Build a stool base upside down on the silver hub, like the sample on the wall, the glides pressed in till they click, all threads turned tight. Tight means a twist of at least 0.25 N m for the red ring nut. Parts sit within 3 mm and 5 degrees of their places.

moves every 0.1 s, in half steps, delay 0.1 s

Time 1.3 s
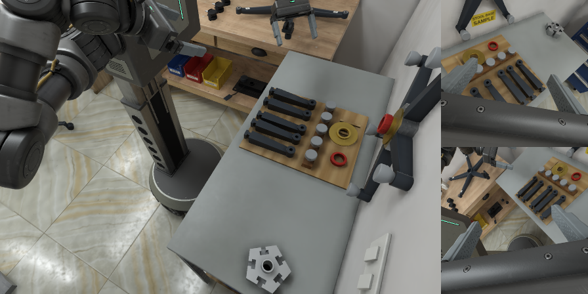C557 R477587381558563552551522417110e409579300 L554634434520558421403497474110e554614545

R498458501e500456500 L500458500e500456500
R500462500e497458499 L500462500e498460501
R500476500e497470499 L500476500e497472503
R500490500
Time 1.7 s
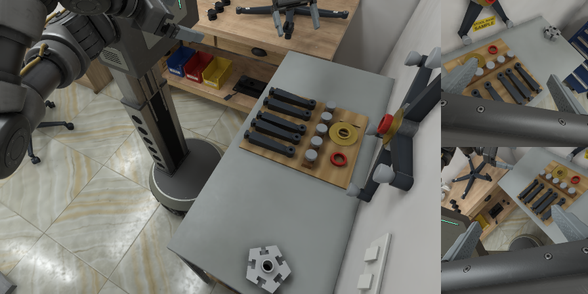C557 R477579381557563552551522417110e409571300 L554627434520558421403498474110e554606545

hold
hold
hold
hold
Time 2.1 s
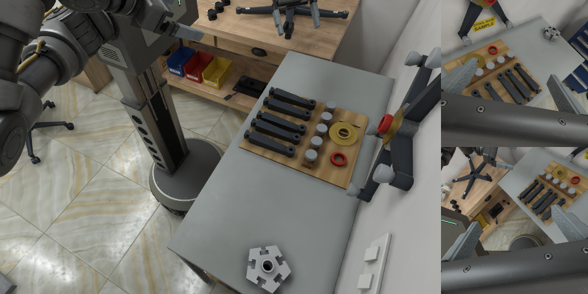C557 R477579381558563552551522417110e409571300 L554627434520558421403497474110e554606546

L500498500
R503498501
R511500501503502501500
R525500498509502503500e507504502
R542502495514504506500e509506501
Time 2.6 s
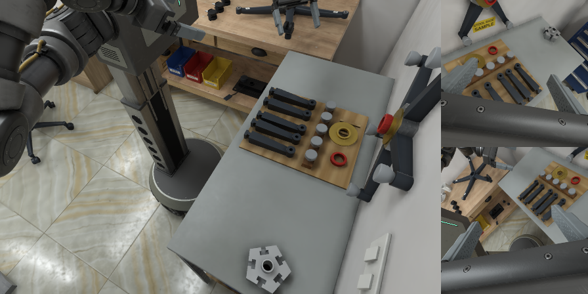C557 R479579381557562553550525417110e410571300 L554627434520558421403498474110e554606545

R560506491517508507500e519508500
R579514485522514510500e530512501
R597526475525518511500e532516500
R616544461525524513500e534520500
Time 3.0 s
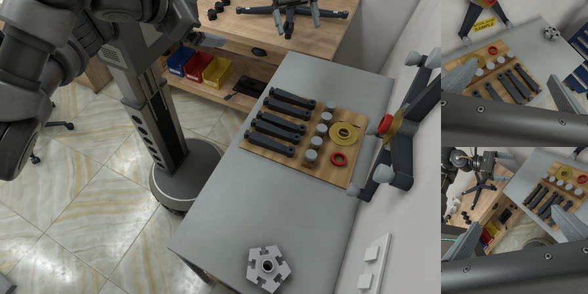C557 R492581379557558557543538418110e413572300 L554627434520558421403498474110e554606545

R627568445521532514500e538524500
R634598426518538517500e540528502
R632628407514544519500e539532502
R621660388506550519500e539536504
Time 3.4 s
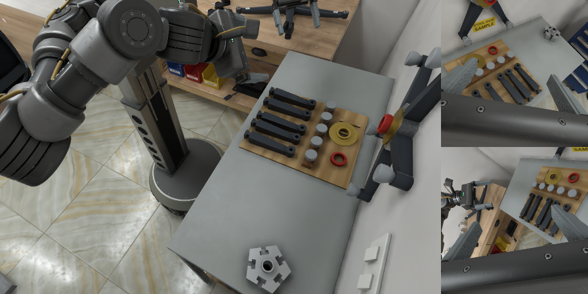C557 R521601364564558550515555418110e424579301 L554627434520558421403498474110e554606545

R601686371498552521500e537536505
R574702357488552523500e535538505
R546714342480552523500e536540507
R513712336474550523500e527542506
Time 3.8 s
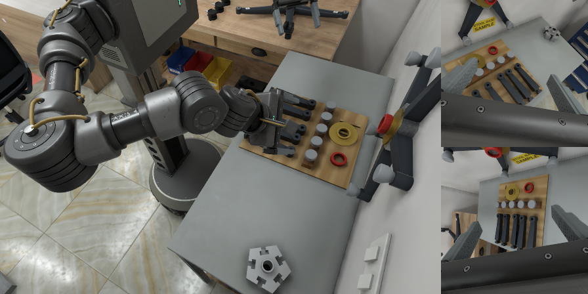C557 R537641335567571523477549416110e431586302 L554627434520558421403497474110e554606545

R484698337467546521500e527536506
R462674342462538520500e521534506
R447650349462532520500e518528505
R440622364464526518500e517528507
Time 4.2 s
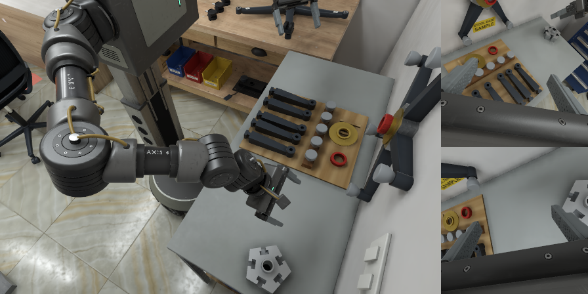C557 R531677303557581488449524418110e436594303 L554627434520558421403497474110e554606545

R442594384467522515500e512522505
R450564409472516511500e510520505
R460542433478510509500e508514504
R475524462487506506500e505508503
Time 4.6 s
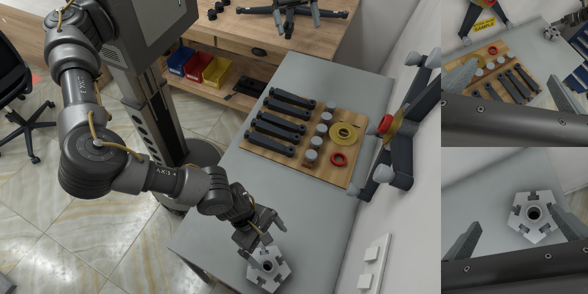C557 R522692285548582468438505421110e438597304 L554627434520558421403497474110e554606545

R488510483
R499500496498502501500
hold
hold
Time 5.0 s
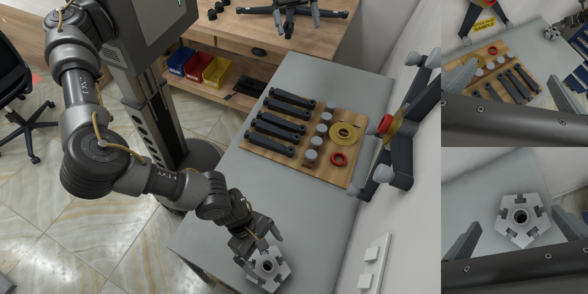C557 R519694281545581463437500422110e438598304 L554627434520558421403497474110e554606545

hold
R503518495500500500460
R505538490500498500460e504540505
R507562483500498500460
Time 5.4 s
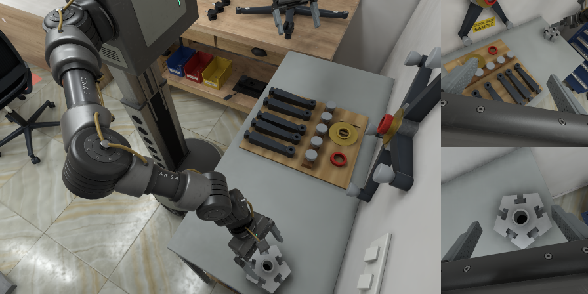C557 R520696281545581463437500422105e439599304 L554627434520558421403497474110e554606545

R506572479500500500465
R506564486
R504542494
R502520499
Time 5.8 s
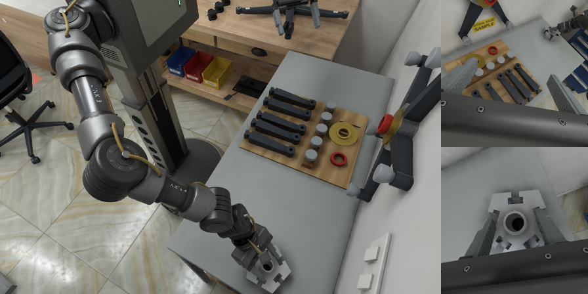C557 R521709277545581464437500422062e442610307 L554627434520558421403497474110e554606545

hold
hold
R498498501500500500462
hold
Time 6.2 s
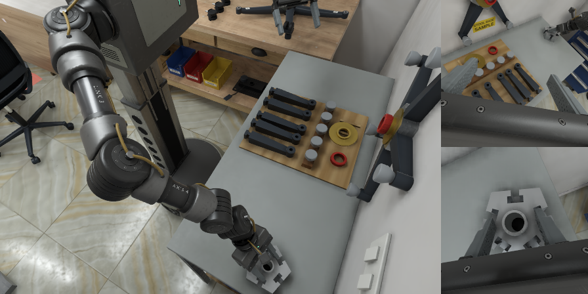C557 R521711278545581464437500422062e443612308 L554627434520558421403497474110e554606545

hold
R500500500
hold
hold
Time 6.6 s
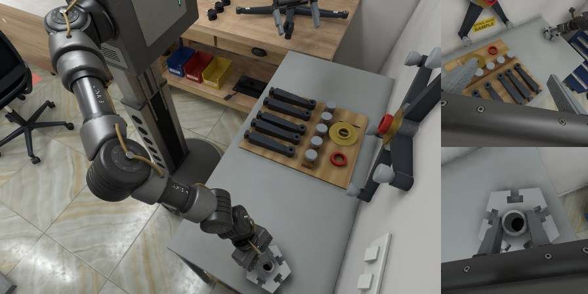C557 R521711278545581464437500422037e443612308 L554627434520558421403497474110e554606545

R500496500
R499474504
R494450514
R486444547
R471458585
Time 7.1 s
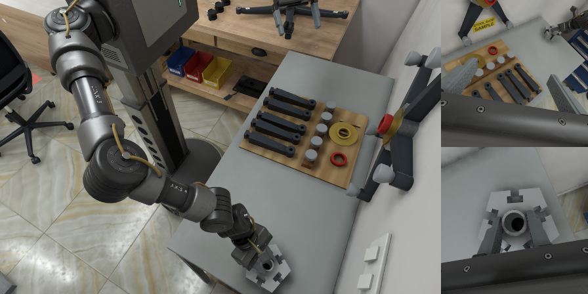C557 R521707278545582464437500422037e441609307 L554627434520558421403497474110e554606545

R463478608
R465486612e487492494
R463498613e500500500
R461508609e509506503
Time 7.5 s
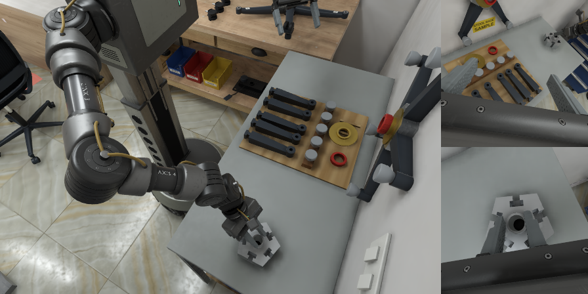C557 R513701301546581463437500422024e437605304 L554627435520558421403498474110e554606545

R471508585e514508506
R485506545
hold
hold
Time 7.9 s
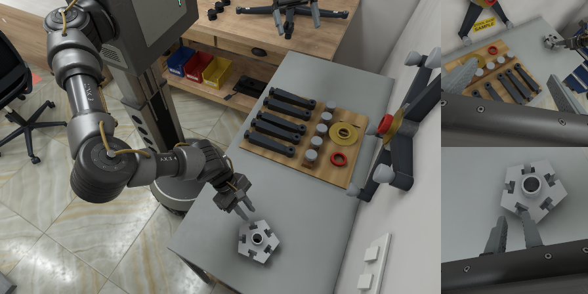C557 R509702315546581463437500422024e438606305 L554627434520558421403497474110e554606545

R505500477500498500538
R511500455
R515500436501498502500
R518502433503498501500
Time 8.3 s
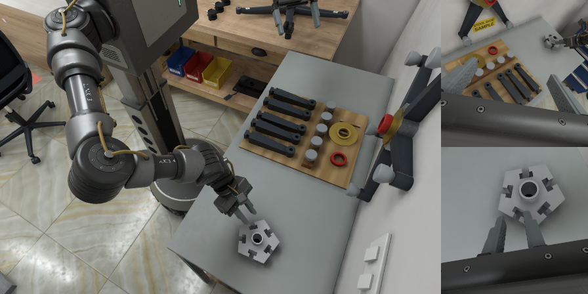C557 R510702310546581464438500422036e437606304 L554627434520558421403497474110e554606545

R516500445503498501500
R509500463
R503498484500498500500
hold
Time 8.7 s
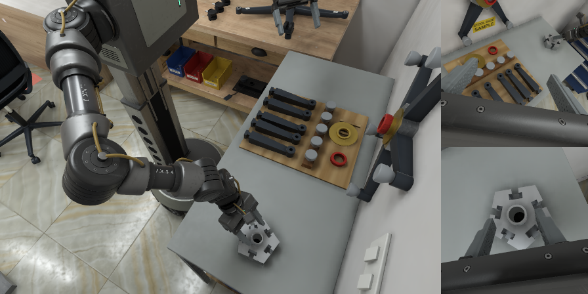C557 R513702299545582465439500421062e435605304 L554627434520558421403497474110e554606545

R500498500
hold
hold
R507518496
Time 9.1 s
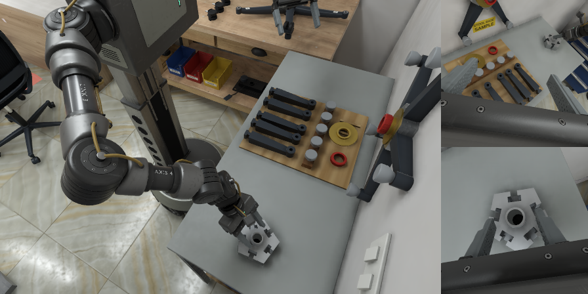C557 R513702298546582466439500420062e435605304 L554627434520558421403497474110e554606545

R514534491
R512542492
R510536493
R503524497
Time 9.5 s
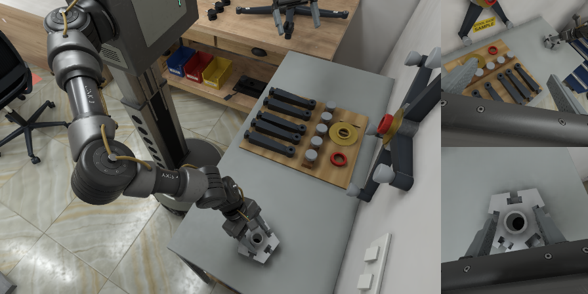C557 R515709297545582466439500420062e437608305 L554627434520558421403497474110e554606545

hold
hold
R498498501500500500462
hold
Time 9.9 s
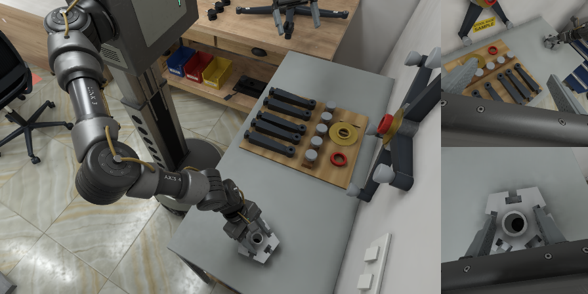C557 R515711297546582466439500420062e438611306 L554627434520558421403498474110e554606545

hold
hold
R500500500
hold
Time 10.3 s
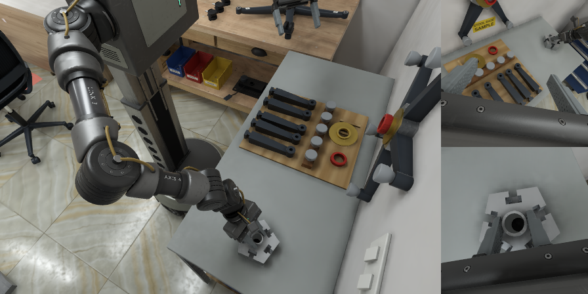C557 R515711297545582466439500420037e438611306 L554627434520558421403497474110e554606545

R500498500
R500482500
R497464505e498472494
R491452530499504498500
R476450564499506498500
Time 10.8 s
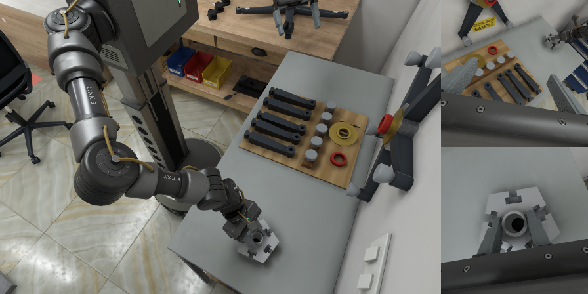C557 R515707297545582466439500421037e438607305 L554627434520558421403497474110e554606545

R467466588500508500500
R467482594500508500500
R466498597500508500500
R471502587499508498500
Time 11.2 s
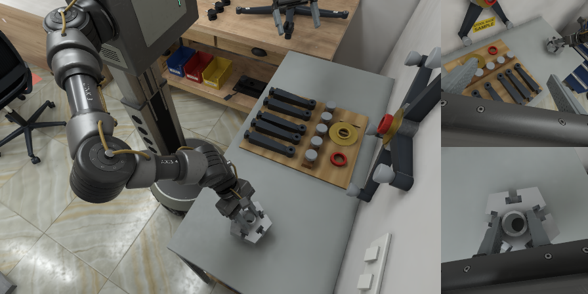C557 R509702314543583463435500424037e440607306 L554627434520558421403497474110e554606545

R478512564499506498500
R488518535e524516515
R494512514500502500500
hold
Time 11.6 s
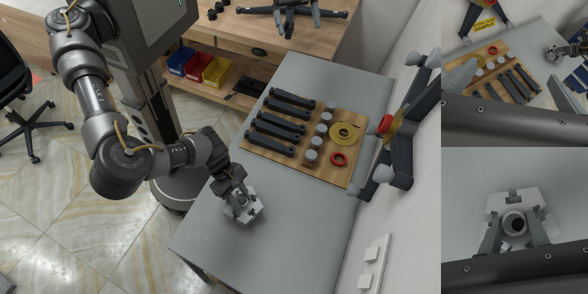C557 R505705325542582461432500427037e446610309 L554627434520558421403497474110e554606545

hold
hold
hold
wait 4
R499510503
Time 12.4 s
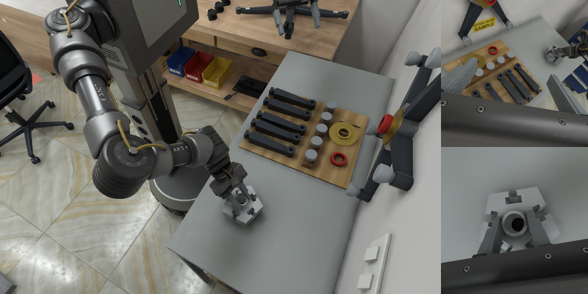C557 R505706325542582461432500427037e446610309 L554627434520558421403497474110e554606545

R499522503
R499522503
R500514500500500500519
R498506501
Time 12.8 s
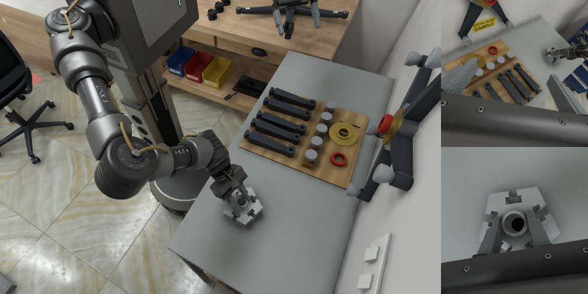C557 R505710325542582461432500427037e446613310 L554627434520558421403497474110e554606545

hold
hold
hold
R500502500
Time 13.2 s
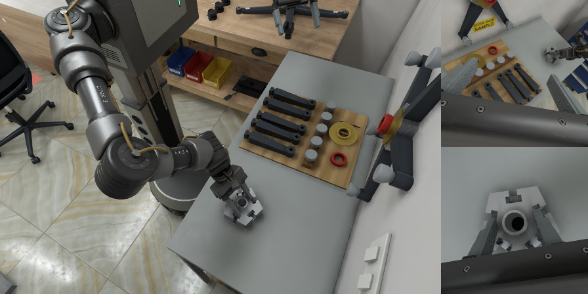C557 R505710326542582461432500427056e446613310 L554627435520558421403497474110e554606545

hold
hold
hold
R498472501
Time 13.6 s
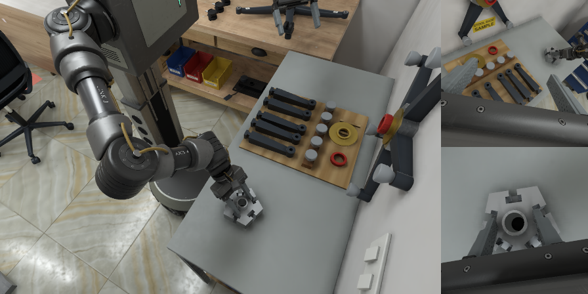C557 R505710325541582461432500427056e446613310 L554627434520558421403497474110e554606545

R496442501
R488418502
R472412505e496438487
R447424511
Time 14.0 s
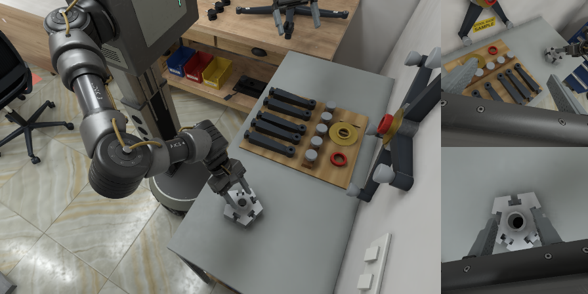C557 R503696326542582462432500427056e444604307 L554627434520558421403497474110e554606545

R421442515
R407458517
R405466518e503462501
R405470518e529448512
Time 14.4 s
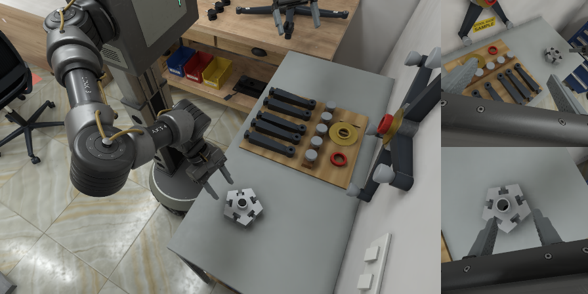C557 R488687329542582461432500427056e441599305 L554627434520558421403497474110e554606545

R412472520e565436532
R432478516e574442541
R456488508e562442541
R479496498e536460526
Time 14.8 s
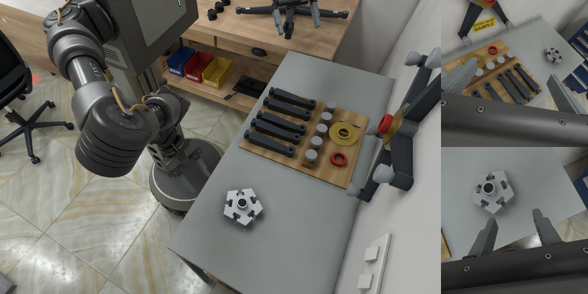C557 R471681333542582462432501427056e453585311 L554627435520558421403497474110e554605546

hold
hold
hold
hold
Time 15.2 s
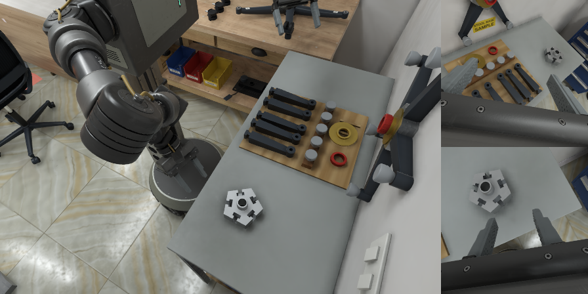C557 R470681332542582461432500427056e455583313 L554627434520558421403498474110e554606545

hold
hold
B500500494
B500500484
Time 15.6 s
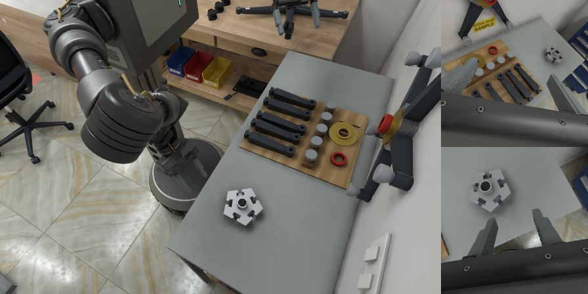C557 R470681333542582461432500427056e455583313 L554627434520558421403497474110e554606545

B500500471
L499500496 B500500460
R497500497 L498500494 B500500451
B500500441
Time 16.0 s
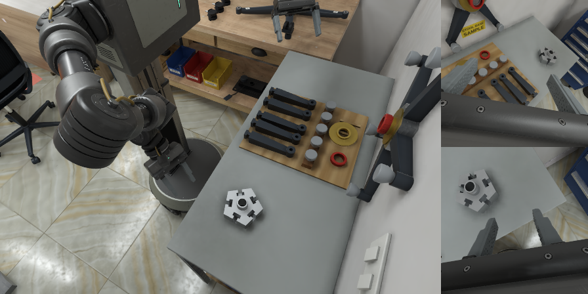C557 R456681328537582457424500435056e438583310 L551627419511558419401497485110e563606530

R497500499 B500500434
L497498499 B500500428
B500500424
R498500501 B500500421
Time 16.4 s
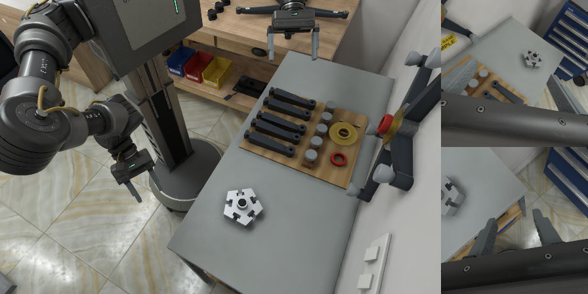C557 R432681324529582451414500450056e416583309 L542627397496558418400497503110e572606507

B500500420
R498500501 B500500419
B500500423
B500500428
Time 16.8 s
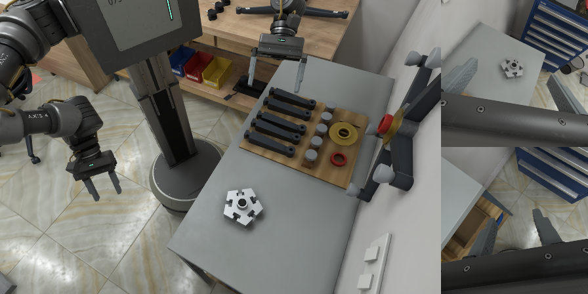C557 R396682325515582445403500474056e373583317 L521627367475558422404497529110e580606461

B500500433
L501500502 B500500442
R503498501 B500500451
B500500460
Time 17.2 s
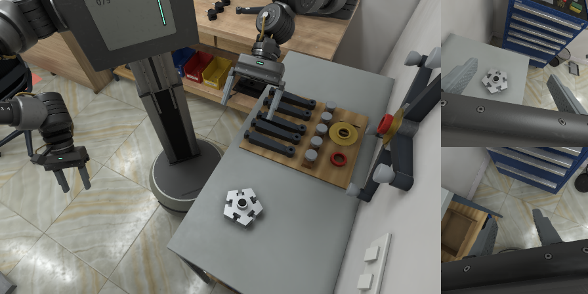C557 R375682331506582444401500490056e353583325 L505627352463558427410498544110e579606439

L503500503 B500500471
B500500483
R504500501 L503500503
hold
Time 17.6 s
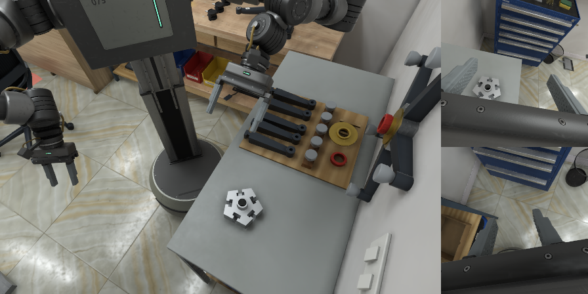C557 R366681335502582443400500497056e342583332 L497627347457558430414498551110e577606424

hold
hold
hold
hold
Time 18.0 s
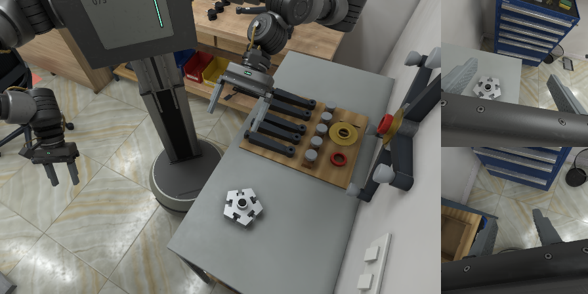C557 R367681335501582443400500497056e343583332 L498627347457558430414497551110e577606425

hold
L502506499503498501500
L504518499508494504500
L508534498514486506500e498494492
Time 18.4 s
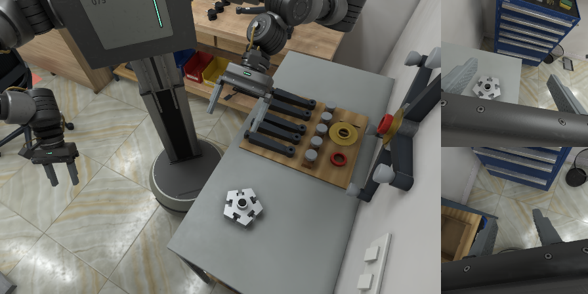C557 R367681335501582443400500497056e343583332 L498628347458559431413495549110e577607424

L511548496521480508500e496492489
L516564497526474509500e496492487
L521580500531466511500e495494485
L530590503535460510500e496490482
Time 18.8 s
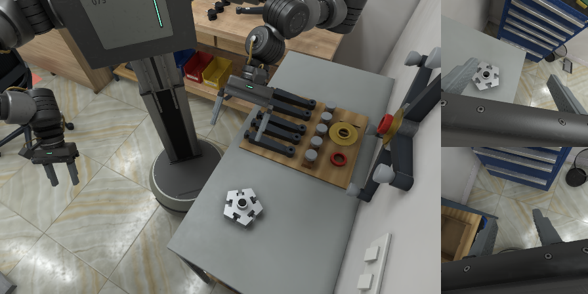C557 R367682335502582443400500497056e343583332 L500639346465567434407484534110e576605423

L541600510536454507500e493492479
L552606517535448505500e491490478
L560608525534442502500e492484475
L573608531533438498500e490486474
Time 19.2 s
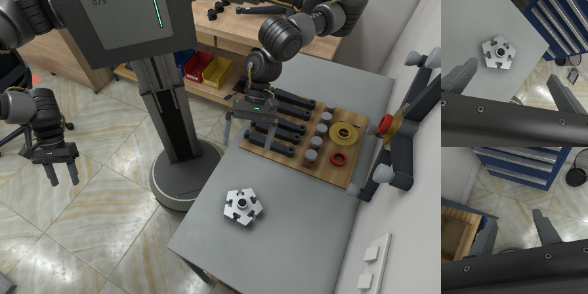C557 R367682335501582443400500497056e343583332 L509660348481581444403475496110e575604419

L584604538527436493500e490484476
L594596545522438489500e489486480
L602582549517438486500e492482482
L603568553512442484500e494478481
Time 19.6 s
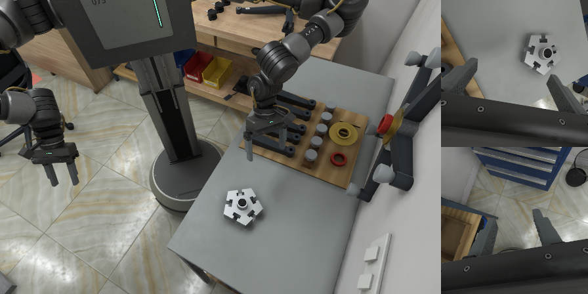C557 R367682335502582443400500497056e343583332 L530682357511590458417486446110e573600414

L605556552508446480500e494482481
L598540550504452480500e492484482
L591528547500458481500e492488488
L582518539498466482500e496486489
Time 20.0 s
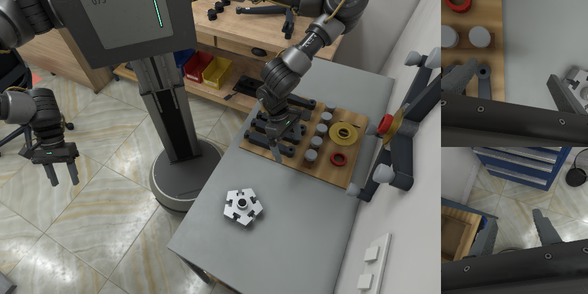C557 R367682335502582443400500497056e343583332 L550692368536588469440497420110e572597412

L567510531497474484500e495490491
L550506526496480489500e495490491
L531502517498488492500e498492494
L515500508499494496500
